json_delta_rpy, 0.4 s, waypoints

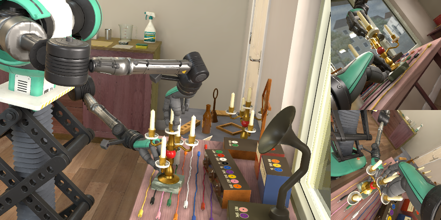R 480 -113 275, 0 1 -100, -48 88 0, 25, tips 15 27 124, 24 67 125, 6 67 125, -10 40 66, -22 39 59. L 449 -76 103, 63 -43 -64, -53 37 -77, 0, tips 15 -44 122, 25 -50 126, 5 -50 125, -10 -42 58, -22 -41 52. Base. Camera 657 -1238 703, -17 93 -32, 98 20 6

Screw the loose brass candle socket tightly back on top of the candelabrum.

{"right": {"position": {"x": -0.2, "y": 1.2, "z": -0.4}, "rotation": {"roll": -0.2, "pitch": -0.2, "yaw": 41.9}, "thumb": {"thumb_x": 0.2, "thumb_y": 0.4, "thumb_z": -0.5}, "index": {"index_x": 0.0, "index_y": 0.1, "index_z": 0.0}, "middle": {"middle_x": 0.0, "middle_y": -0.8, "middle_z": 0.0}, "ring": {"ring_x": 0.0, "ring_y": 0.0, "ring_z": 0.1}, "little": {"little_x": 0.3, "little_y": 0.0, "little_z": -0.6}}, "left": {"position": {"x": -0.1, "y": -0.5, "z": -0.2}, "rotation": {"roll": 0.4, "pitch": 0.3, "yaw": 0.7}, "thumb": {"thumb_x": 1.0, "thumb_y": -4.6, "thumb_z": -1.8}, "index": {"index_x": -1.3, "index_y": 4.4, "index_z": -1.6}, "middle": {"middle_x": 0.2, "middle_y": 3.4, "middle_z": -1.1}, "ring": {"ring_x": 0.0, "ring_y": 1.1, "ring_z": 1.8}, "little": {"little_x": 0.9, "little_y": 1.0, "little_z": 1.8}}, "base": {"forward": 0.0, "left": -0.2, "turn_left": 0.0}}
